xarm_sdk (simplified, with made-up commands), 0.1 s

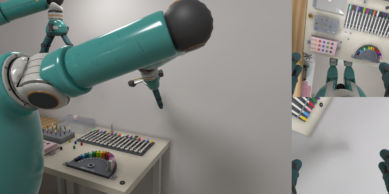R 478 -378 285, 83 9 -55, 45 48 75, 126, tips 0 -75 146, 12 74 147, -12 74 147. L 439 27 407, 0 0 -100, 0 -100 0, 126, tips 0 75 145, 12 -74 147, -12 -74 147. Base. Camera -415 -586 474, 94 25 -23, 26 -96 1
right.set_servo_cartesian([478.2, -377.6, 285.4, 126.2, 21.2, 110.7])
right.set_gripper_position(850)
right.move_thumb(0.0, -74.9, 145.6)
right.move_index(11.5, 73.7, 146.7)
right.move_middle(-11.5, 73.7, 146.7)
left.set_servo_cartesian([438.6, 27.4, 406.6, -180.0, 0.1, 0.0])
left.set_gripper_position(850)
left.move_thumb(0.0, 75.1, 145.4)
left.move_index(11.5, -74.0, 146.6)
left.move_middle(-11.5, -74.0, 146.6)
base.move(0.0, 0.0, 0.0)

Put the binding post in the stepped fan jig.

right.set_servo_cartesian([447.8, -382.4, 232.5, 143.3, 24.1, 118.4])
right.move_index(11.5, 73.6, 146.8)
right.move_middle(-11.5, 73.6, 146.8)
left.set_servo_cartesian([438.3, 27.7, 406.9, -180.0, 0.1, 0.0])
base.move(0.1, 0.0, 0.0)
